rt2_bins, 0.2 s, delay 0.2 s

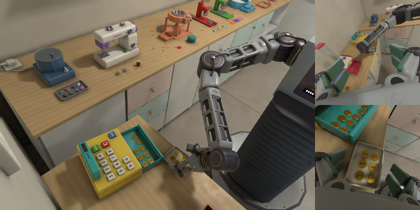R 631 -272 28, 2 -62 -79, -100 -3 1, 112. L 458 82 383, 39 -79 -47, -90 -44 -1, 112. Camera 1072 -66 818, -53 -45 -72, -71 70 8

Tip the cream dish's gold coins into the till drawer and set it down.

0 128 128 128 128 128 127 91 128 128 128 128 128 128 0
